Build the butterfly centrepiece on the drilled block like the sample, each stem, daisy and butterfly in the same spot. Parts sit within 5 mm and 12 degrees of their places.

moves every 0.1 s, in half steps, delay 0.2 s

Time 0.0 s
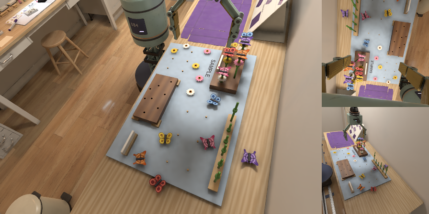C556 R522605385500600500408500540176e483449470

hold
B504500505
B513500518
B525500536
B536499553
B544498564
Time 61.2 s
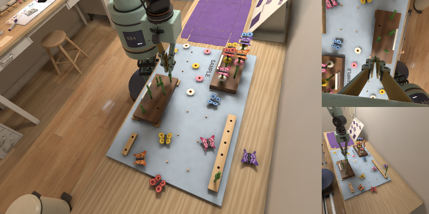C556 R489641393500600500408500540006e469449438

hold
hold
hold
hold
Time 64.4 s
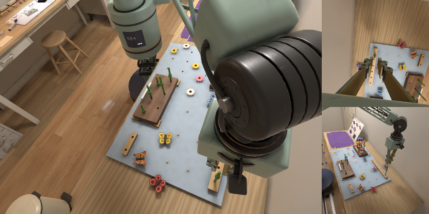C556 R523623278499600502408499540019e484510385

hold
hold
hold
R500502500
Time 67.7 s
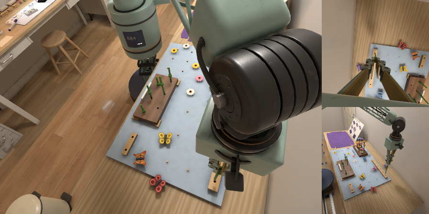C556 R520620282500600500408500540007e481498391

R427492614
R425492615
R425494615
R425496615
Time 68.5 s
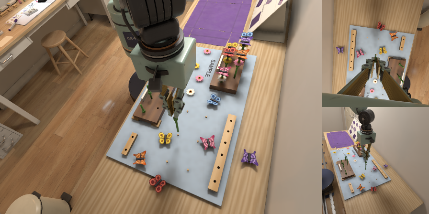C556 R492617326501600498408502540007e465462418

R437504598
R448518579
R465532551
R481538529
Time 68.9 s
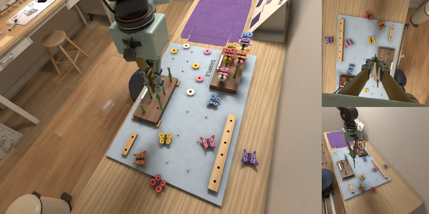C556 R478616349501600497408502540007e456449432

R494534510
R498524501
hold
R502504499
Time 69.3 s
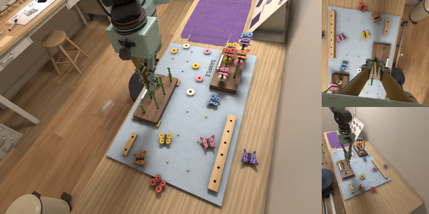C556 R472624356500600500408501540007e455450431

hold
R500500500
hold
hold
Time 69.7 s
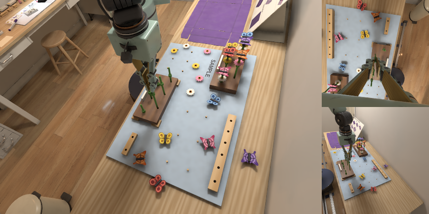C556 R473624356500600500408500540007e455450431

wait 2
R501504502
R503508501
R503510501
R500510500
R500510500
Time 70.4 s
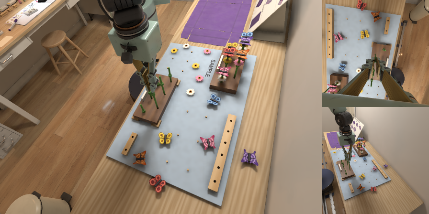C556 R473625356500600500408500540007e456451430

R500510500
R500510500
R500510500
R500512500
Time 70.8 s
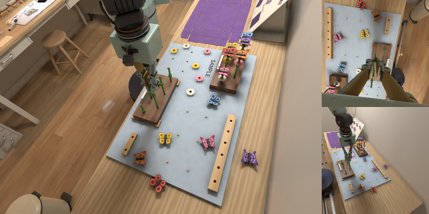C556 R473628356500600500408500540007e456452429

R500512500
R500510500
R500510500
R500510500
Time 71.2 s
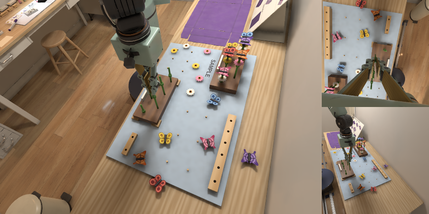C556 R473630356500600500408500540007e456453427

R500508500
hold
hold
R500500500500500500513
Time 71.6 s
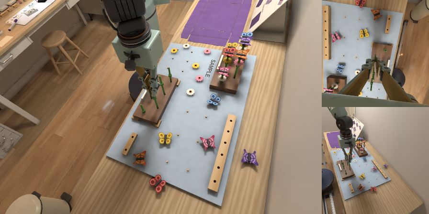C556 R473632356500600500408500540007e456454426

hold
hold
hold
hold
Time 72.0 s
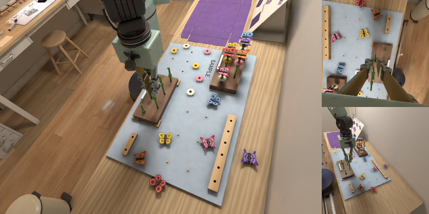C556 R473632356500600500408500540020e456454426

hold
R500494500
R500482500
R500462500
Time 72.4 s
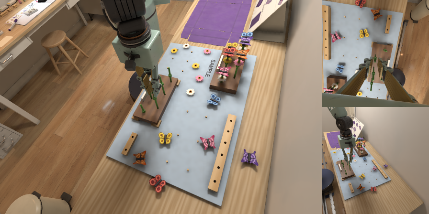C556 R473632356500600500408500540020e456454426

R500442500
R504434513
R512444538
R520470568
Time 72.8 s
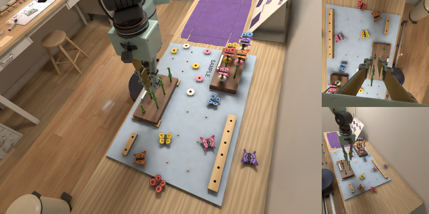C556 R473621357500600500408500540020e455448434

R526498588
R528516591
R527522585
R521518570
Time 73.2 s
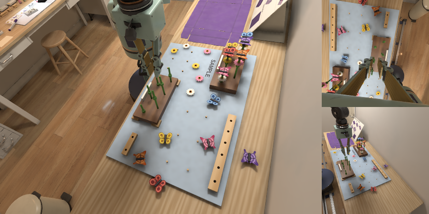C556 R477618371500600499409500540020e456443443

R513512549
R507508528
R503504510
hold
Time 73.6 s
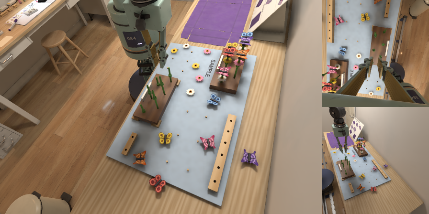C556 R481621384500600499409500540020e459440449

hold
hold
R500500500500500500500 B497501500
B489504500
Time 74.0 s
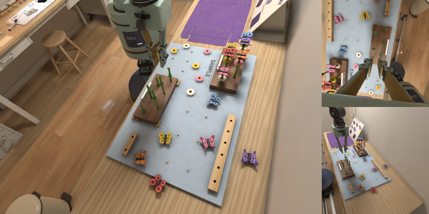C556 R481621384500600500408500540020e459441449

B476509500
B462514500
B451517500
B444519500
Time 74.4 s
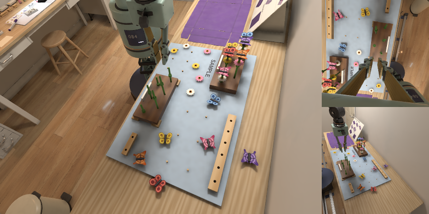C556 R485621393500600501408500540020e463441457

B440521500
B441522501
B444520501
B452516500
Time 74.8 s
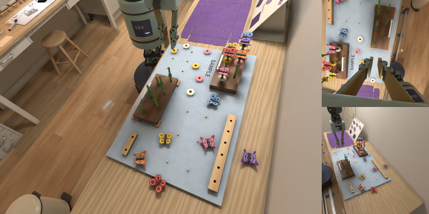C556 R496621416500600500408500540020e473441481

B463513500
B476509500
B489504500
hold
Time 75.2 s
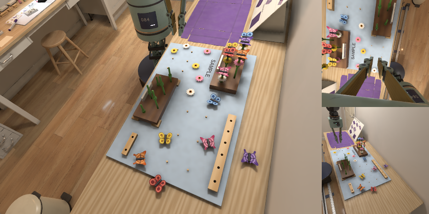C556 R503621433500600499408500540020e481440497

hold
R500500500
hold
hold
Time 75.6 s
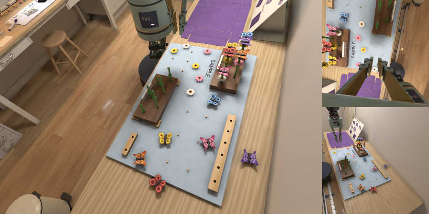C556 R503621433500600500408500540020e481440498

hold
R502510508500510500532
R506522517500522500500
R512538532500540500500
R514550542500554500500
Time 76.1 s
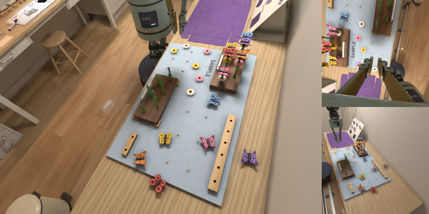C556 R503623434500600500410500544020e481441497

R515558548500562500500
R516560550500564500500
R517560552499564498500
R517560552499564498500
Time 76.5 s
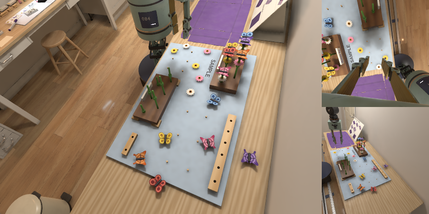C556 R506632441499600500430500571052e486443494

R517560552501564497500
R516560550502564499500
R515558548502562499500
R515556544502558499500
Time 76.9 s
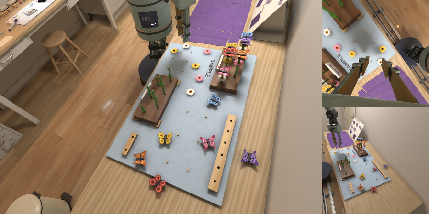C556 R510646453500600499475501597052e496450486

R509548531502540499500
R505538515501520497500
R501526506
R501516502500502500500
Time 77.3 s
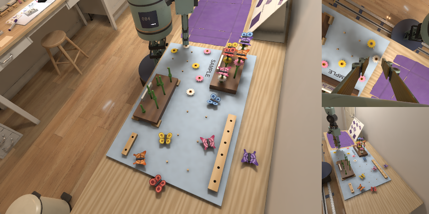C556 R512657461499600500510500599052e503457479

R500506500
hold
hold
hold
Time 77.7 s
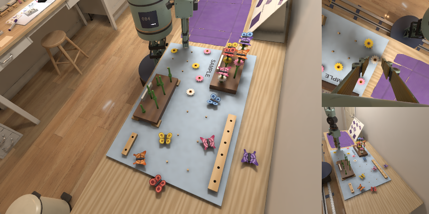C556 R512660462500600500512500599052e504459477

hold
R500506500
R502514499
R501518497
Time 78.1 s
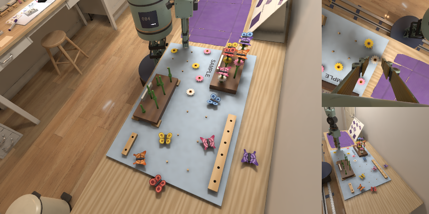C556 R512660462500600500512500599052e504459477

R501518497
R500516500
R500516500
R500510500
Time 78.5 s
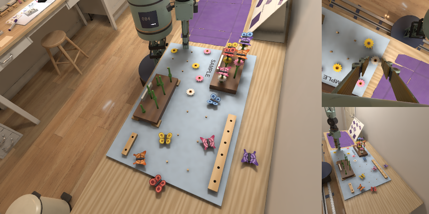C556 R512664461500600500512500599052e506463474

R500506500
hold
hold
hold
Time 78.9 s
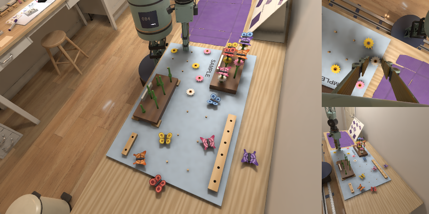C556 R512666461500600500512500599052e507464472

R500500500500500500481
hold
hold
hold
hold
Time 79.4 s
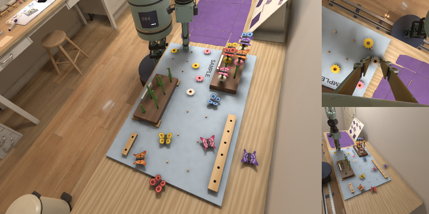C556 R512666461500600500512500599038e507464472

hold
R500500500500500500497
R500500500500500500497
hold
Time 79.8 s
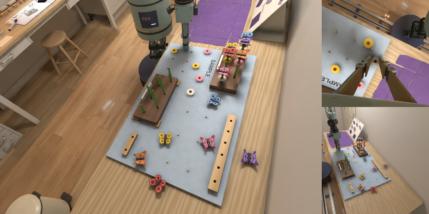C556 R512666461500600500512500599035e507464472

hold
hold
hold
R500484500
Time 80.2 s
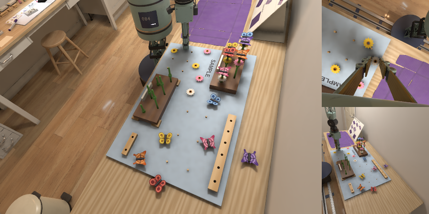C556 R512666461500600500512500599035e507464472

R498468496
R491450482
R480444461
R463444431
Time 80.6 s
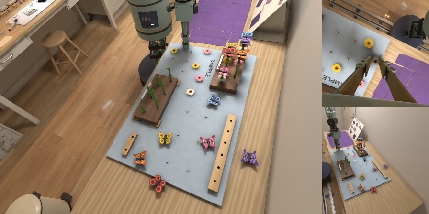C556 R512661461500600500512500599035e503459477

R452450408
R446458391
R444456387
R441454386498502501500
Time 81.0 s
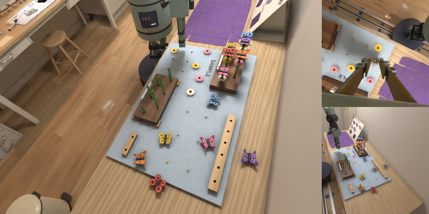C556 R504650446501600501512499599035e489453479

R441454386
R440456384497502504500
R442458384
R442460384496502504500
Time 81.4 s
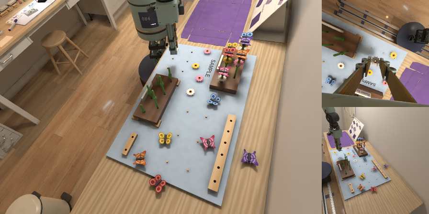C556 R494642425502600502513498599035e479453477

R440462384
R441470386
R441478386496502502500
R442492384
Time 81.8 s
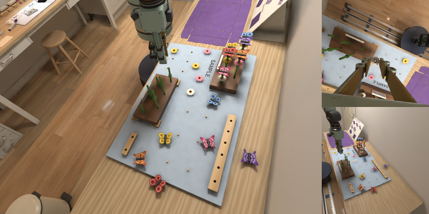C556 R481632398501600501514498599035e469456470

R440502380
R439512378
R441516382
R446526395495502503500
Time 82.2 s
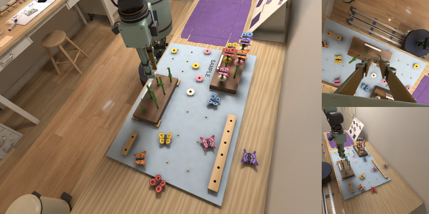C556 R469630374501600502514498599035e462466457

R456536412
R472542443
R484542468
R494534487
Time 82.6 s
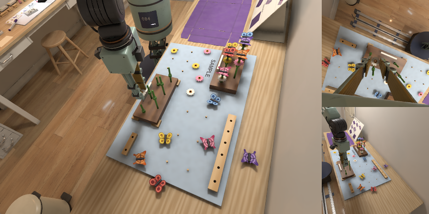C556 R459634356501600502515497599035e457477447

R498524496
R500512500
hold
hold
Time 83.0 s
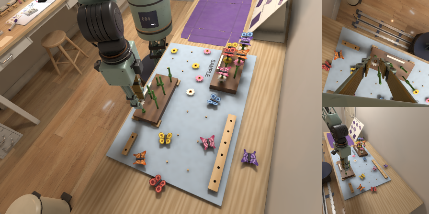C556 R457641352501600501515499599035e456482443

hold
hold
hold
hold
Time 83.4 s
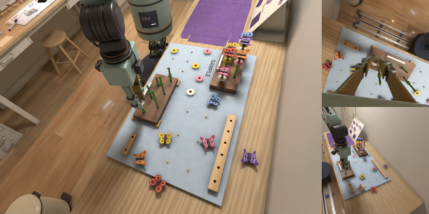C556 R457641352500600500515500599035e457482443

R500502500
R500504500
R498508501
R498510501
R500510500
R500510500
